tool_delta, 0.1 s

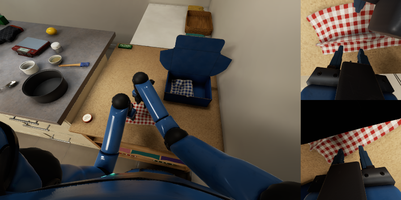R -51 697 440, -1 100 1, -86 -2 51, 44. L -122 696 353, 1 98 19, 89 7 -44, 44. Base. Head 7 56. Camera 753, 0 83 56, 100 0 0

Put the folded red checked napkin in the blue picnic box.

R500508502501502486500 L500510500500499489500 B500500500
